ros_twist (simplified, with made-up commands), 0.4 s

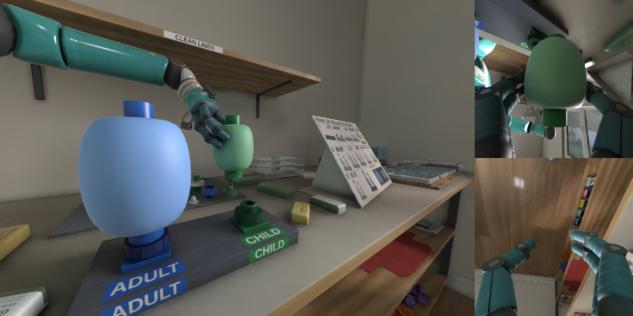R 431 -336 128, 0 0 -100, 55 84 0, 56, tips 0 -37 146, 12 36 147, -12 36 147. L 531 134 188, -13 -68 -72, 98 -20 2, 83, tips 0 53 145, 12 -48 147, -12 -46 146. Base. Camera 181 24 183, 96 26 -11, 26 -97 0

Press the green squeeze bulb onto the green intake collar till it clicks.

right_twist: {linear: {x: 0.000, y: 0.000, z: 0.000}, angular: {x: 0.00, y: 0.00, z: 0.00}}
right_gripper: {position: 0.056}
right_thumb: {thumb_x: 0.000, thumb_y: 0.000, thumb_z: 0.000}
right_index: {index_x: 0.000, index_y: 0.000, index_z: 0.000}
right_middle: {middle_x: 0.000, middle_y: 0.000, middle_z: 0.000}
left_twist: {linear: {x: -0.140, y: -0.111, z: -0.038}, angular: {x: 0.01, y: 0.00, z: -0.72}}
left_gripper: {position: 0.068}
left_thumb: {thumb_x: 0.000, thumb_y: 0.000, thumb_z: 0.000}
left_index: {index_x: 0.000, index_y: 0.000, index_z: 0.000}
left_middle: {middle_x: 0.000, middle_y: 0.000, middle_z: 0.000}
cmd_vel: {linear: {x: 0.000, y: 0.000}, angular: {z: 0.000}}
